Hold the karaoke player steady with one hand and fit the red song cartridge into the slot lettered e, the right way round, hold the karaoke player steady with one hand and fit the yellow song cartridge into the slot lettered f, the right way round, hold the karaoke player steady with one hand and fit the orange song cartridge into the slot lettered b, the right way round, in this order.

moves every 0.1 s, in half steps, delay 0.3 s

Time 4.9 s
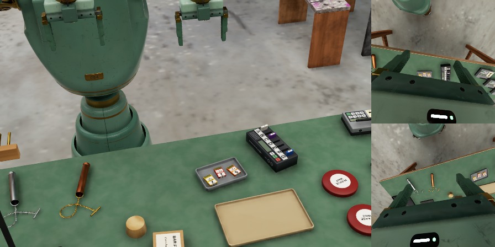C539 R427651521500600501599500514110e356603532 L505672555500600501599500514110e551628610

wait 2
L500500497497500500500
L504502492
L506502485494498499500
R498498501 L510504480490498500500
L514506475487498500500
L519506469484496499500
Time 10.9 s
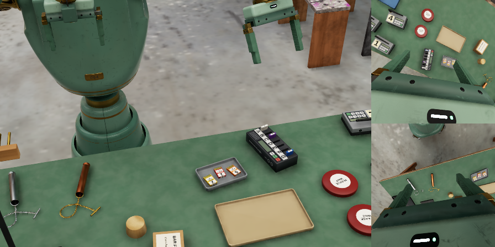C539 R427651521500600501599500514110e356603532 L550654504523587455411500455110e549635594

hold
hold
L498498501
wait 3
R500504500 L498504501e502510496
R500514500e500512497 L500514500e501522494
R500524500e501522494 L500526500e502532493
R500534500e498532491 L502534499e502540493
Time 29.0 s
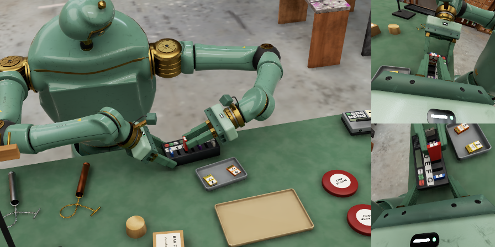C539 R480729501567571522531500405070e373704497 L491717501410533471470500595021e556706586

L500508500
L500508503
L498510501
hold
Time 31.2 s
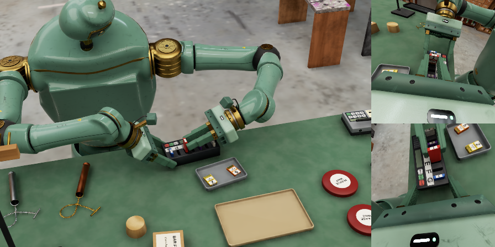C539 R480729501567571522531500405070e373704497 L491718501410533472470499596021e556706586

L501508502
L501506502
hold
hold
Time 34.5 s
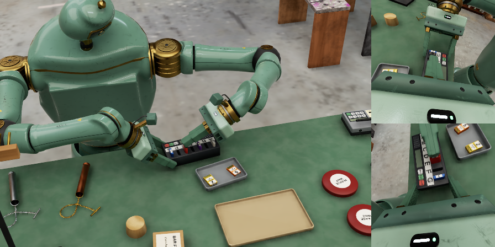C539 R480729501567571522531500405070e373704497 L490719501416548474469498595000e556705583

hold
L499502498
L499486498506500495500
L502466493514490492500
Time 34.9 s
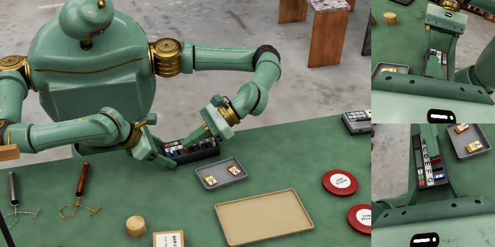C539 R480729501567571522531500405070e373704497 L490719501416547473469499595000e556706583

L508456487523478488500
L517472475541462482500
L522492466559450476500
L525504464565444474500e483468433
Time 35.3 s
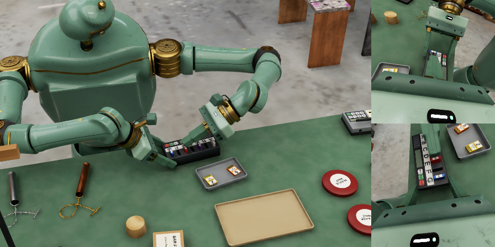C539 R480729501567571522531500405070e373704497 L490716500418551474466494594000e555705581

L525506467563442474500e477458432
L526506468563442474500
L526506471563444474500
L525506474563444474500
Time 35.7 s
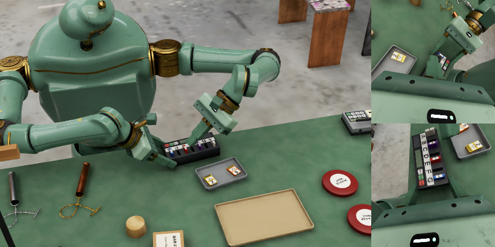C539 R480729501567571522531500405070e373704497 L495714493437573473435470570000e553700570

L524504475564444472500
L522502476565444474500
L519502476563446474500
L521506477563446474500
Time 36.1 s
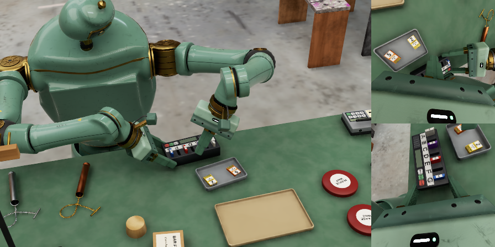C539 R480729501567571522531500405070e373703497 L501715487461592491409464519000e545690555

L517512480557450476500
L512526486537466483500
L507540492518484491500
L503540498508494497500
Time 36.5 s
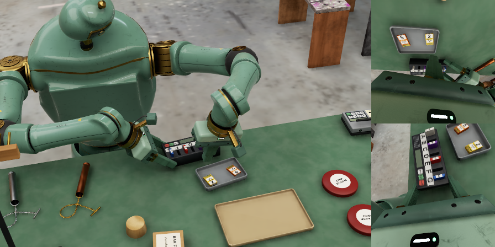C539 R480729501567571522531500405070e373703497 L506715481477594524407485466000e529679538

L500530500
L498514501
hold
hold
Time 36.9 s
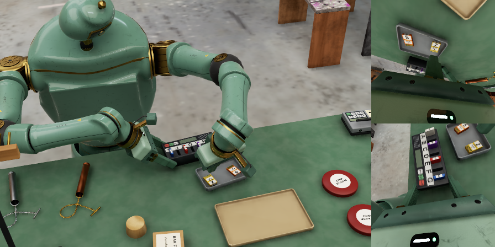C539 R480729501567571522531500405070e373703497 L508722479479590538414501449000e521680531

hold
L503504498500500500525
L506510495
L507516492
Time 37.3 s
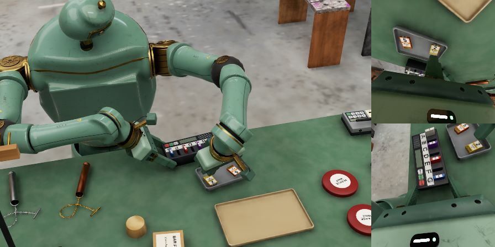C539 R480729501567571522531500405070e373703497 L508724479479590537414501449000e522681531

L506518491
L504518495
L502516499
L500512500
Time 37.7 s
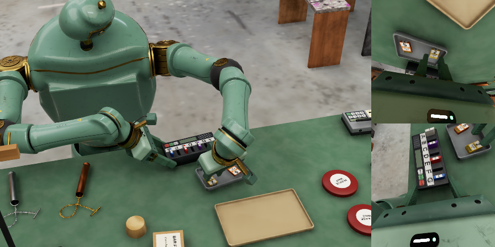C539 R480729501567571522531500405070e373703497 L509727478479590537414501449025e521682530

L498510501
hold
L501508502
hold
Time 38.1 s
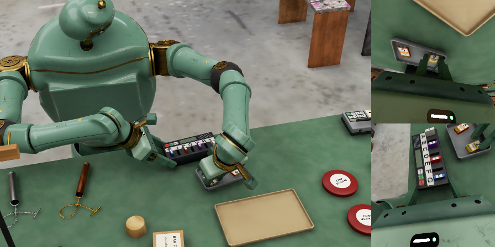C539 R480729501567571522531500405070e373703497 L509730477479590537414501449025e521684529

hold
hold
hold
hold
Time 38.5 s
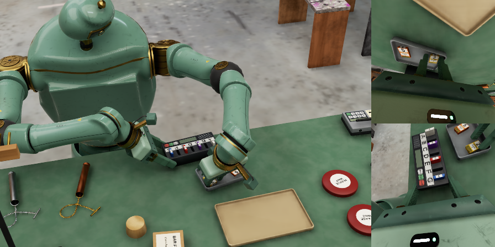C539 R480729501567571522531500405070e373704497 L509730477479590537414500449025e521685529

L500502500
L500496500
L498484501
L500474503
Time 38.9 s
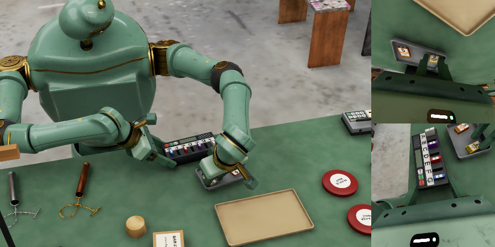C539 R480729501567571522531500405070e373704497 L509730477479590537414500449025e521685529

L500474503
L498482501500500500508
L500492500
L500496500
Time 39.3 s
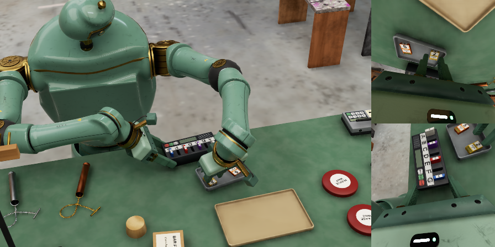C539 R480729501567571522531500405070e373703497 L509726477479590537414501449025e520683529

hold
hold
hold
L492504503498508504467
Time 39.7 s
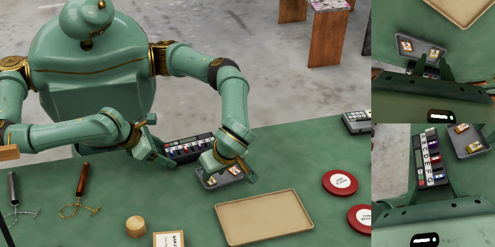C539 R480729501567571522531500405070e373703497 L509725477479590537414501449033e519681529

L485508506496514505500
L483512508496516508500
L483514508496516508500
L489516506496512505500
L495516504
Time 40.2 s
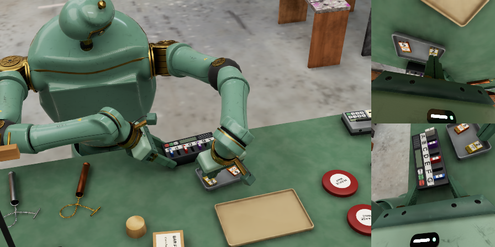C539 R480729501567571522531500405070e373703497 L508726478479590537411498454000e520682529

L500510503
L500504500500500500513
hold
hold
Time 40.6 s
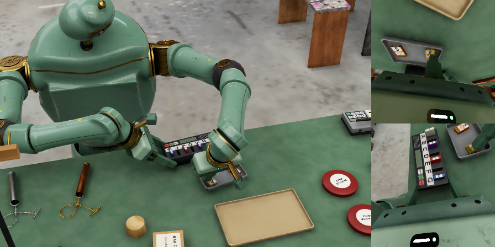C539 R480729501567571522531500405070e373703497 L505729479479590537408494462000e522684530

hold
L500500500500498500500
L506492501502492499500
L513484498504486495500
L520482497504478492500
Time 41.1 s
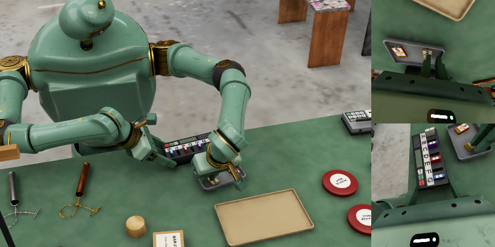C539 R480729501567571522531500405070e373703497 L505729479479590537408494462013e522684530

L522490496504474492520
L516496498504482495500
hold
hold
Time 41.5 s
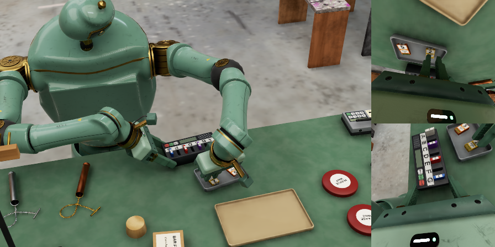C539 R480729501567571522531500405070e373703497 L508727478478590537412498453013e521683530

hold
hold
L500500503499500498493
L501502502
L501506502500500500500
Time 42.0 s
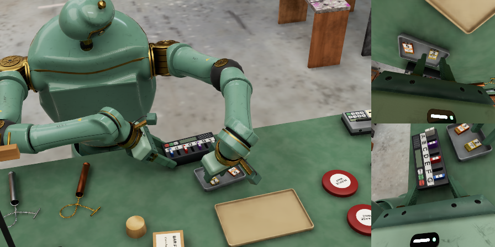C539 R480729501567571522531500405070e373703497 L510727478477590537416501446033e521683530

L501508502
L501510502
L501512502
L501512502
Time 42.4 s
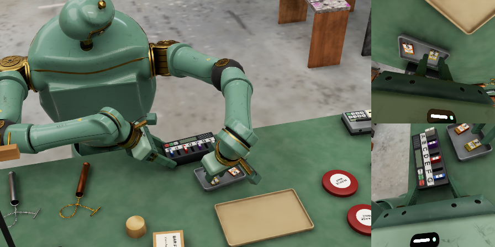C539 R480729501567571522531500405070e373703497 L510727478478590536416501446026e522683530

L500510500
hold
L498500501
hold
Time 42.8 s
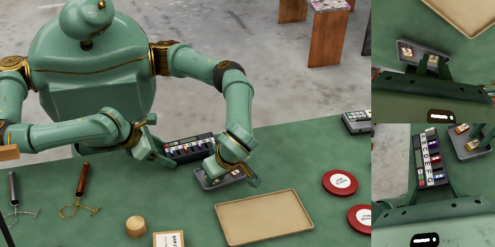C539 R480729501567571522531500405070e373703497 L511730478478590536416501446026e523685530

hold
L498498501500500500474
hold
hold
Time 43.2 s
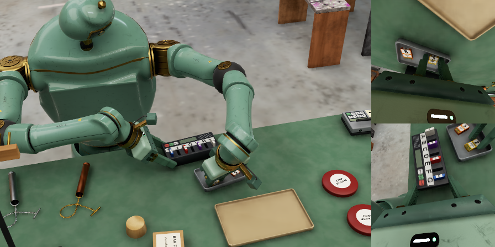C539 R480729501567571522531500405070e373703497 L510731478478590536416501446026e523685530

hold
L501498502
L501486502
L498468501
L497448502496504501500
L496438505490510503500
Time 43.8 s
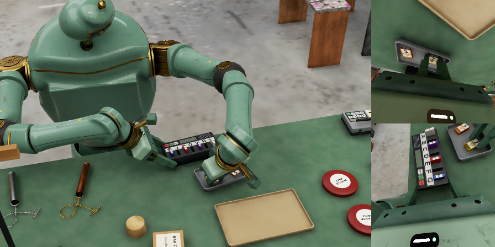C539 R480729501567571522531500405070e373703497 L510731478478590536416501446021e523685530

L491448512476522511500
L486466518460534517500
L481480524445546520500
L476484525438552524500
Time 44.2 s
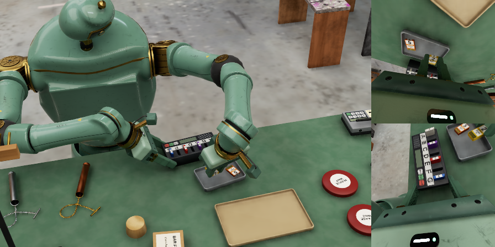C539 R480729501567571522531500405070e373703497 L510723478478591535415499448021e522679532

L473486527435554526500
L473486527435554526500
L471486529436554525500
L471484529437554526500
